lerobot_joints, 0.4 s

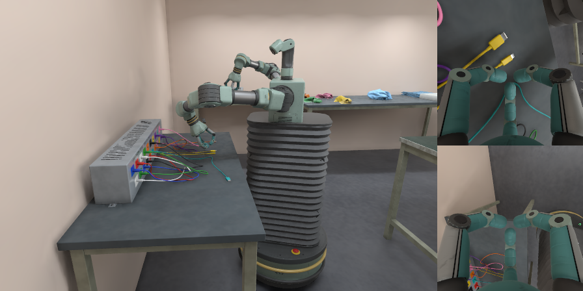R joints 144 72 -116 119 -124 117 24, 423 -412 268, 36 -13 -93, -87 31 -38, 13, tips 0 -14 132, 12 7 132, -13 8 133. L joints 102 42 -117 97 -84 97 -144, 406 210 49, -46 -18 -87, -81 -30 50, 13, tips 0 15 133, 13 -7 133, -12 -7 132. Torso joints 278. Base. Camera 11 1543 487, 24 -92 -30, -97 -24 -2
{"right_j1.pos": 143.5, "right_j2.pos": 72.1, "right_j3.pos": -116.1, "right_j4.pos": 119.3, "right_j5.pos": -123.7, "right_j6.pos": 116.6, "right_j7.pos": 24.1, "right_grip.pos": 9, "right_thumb_x.pos": 0.0, "right_thumb_y.pos": -14.4, "right_thumb_z.pos": 132.2, "right_index_x.pos": 12.3, "right_index_y.pos": 7.1, "right_index_z.pos": 132.4, "right_middle_x.pos": -12.7, "right_middle_y.pos": 7.6, "right_middle_z.pos": 132.7, "left_j1.pos": 101.7, "left_j2.pos": 42.0, "left_j3.pos": -117.2, "left_j4.pos": 97.1, "left_j5.pos": -83.9, "left_j6.pos": 96.6, "left_j7.pos": -144.3, "left_grip.pos": 9, "left_thumb_x.pos": 0.0, "left_thumb_y.pos": 14.6, "left_thumb_z.pos": 132.7, "left_index_x.pos": 12.5, "left_index_y.pos": -7.3, "left_index_z.pos": 132.5, "left_middle_x.pos": -12.2, "left_middle_y.pos": -7.1, "left_middle_z.pos": 132.2, "t1.pos": 277.9, "forward.pos": 0.0, "left.pos": 0.0, "turn_left.pos": 0.0}

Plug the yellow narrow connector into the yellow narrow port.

{"right_j1.pos": 143.6, "right_j2.pos": 72.1, "right_j3.pos": -116.1, "right_j4.pos": 119.3, "right_j5.pos": -123.7, "right_j6.pos": 116.6, "right_j7.pos": 24.0, "right_grip.pos": 9, "right_thumb_x.pos": 0.0, "right_thumb_y.pos": -14.6, "right_thumb_z.pos": 132.3, "right_index_x.pos": 12.1, "right_index_y.pos": 6.8, "right_index_z.pos": 132.4, "right_middle_x.pos": -12.4, "right_middle_y.pos": 7.7, "right_middle_z.pos": 132.8, "left_j1.pos": 100.7, "left_j2.pos": 41.0, "left_j3.pos": -117.6, "left_j4.pos": 96.4, "left_j5.pos": -84.6, "left_j6.pos": 96.4, "left_j7.pos": -146.3, "left_grip.pos": 9, "left_thumb_x.pos": 0.0, "left_thumb_y.pos": 14.2, "left_thumb_z.pos": 132.7, "left_index_x.pos": 12.7, "left_index_y.pos": -7.5, "left_index_z.pos": 132.7, "left_middle_x.pos": -12.3, "left_middle_y.pos": -7.4, "left_middle_z.pos": 132.6, "t1.pos": 277.9, "forward.pos": 0.2, "left.pos": 0.1, "turn_left.pos": 0.0}
